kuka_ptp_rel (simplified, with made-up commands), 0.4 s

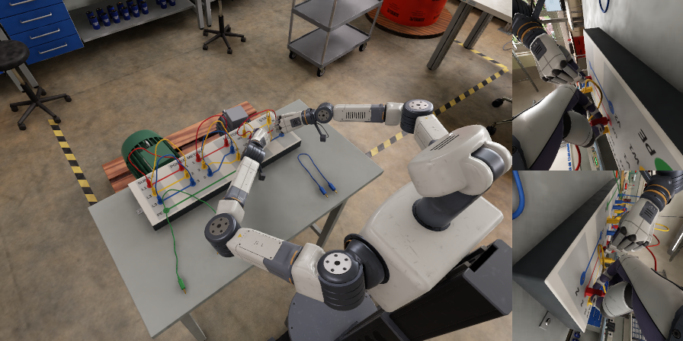R joints 72 40 -91 78 106 -15 -90, 713 -134 64, 78 5 -63, -2 100 5, 0, tips 11 38 123, 16 59 125, 7 45 62, -10 43 56, -22 42 51. L joints 63 24 -77 78 45 -26 -44, 710 3 65, 82 1 -57, -1 100 1, 0, tips 11 -38 123, 16 -59 125, 7 -45 63, -11 -43 56, -22 -42 51. Torso joints 706. Base. Camera 6 508 1043, 47 -36 -81, -58 -81 2

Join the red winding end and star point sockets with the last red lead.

R: PTP_REL {A1 1.60, A2 0.76, A3 -1.58, A4 1.78, A5 -1.64, A6 0.61, A7 3.03}
L: PTP_REL {A1 0.03, A2 0.52, A3 0.72, A4 1.77, A5 -1.06, A6 -1.33, A7 1.03}
